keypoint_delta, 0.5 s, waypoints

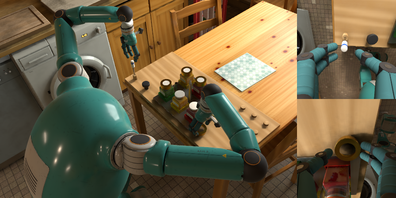R 120 954 714, -11 99 12, -80 -2 -60, 55, tips 0 -36 145, 12 36 146, -12 35 147. L -174 837 1085, -1 100 0, 60 1 -80, 34, tips 0 26 145, 12 -25 147, -12 -25 147. Base. Camera 1747, -8 73 68, 99 11 0

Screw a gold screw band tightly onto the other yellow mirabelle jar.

R499508501482500487517501513t500513498i500490499m500490499 L500500500502501496497501503t500500500i500500500m500500500 B500500500
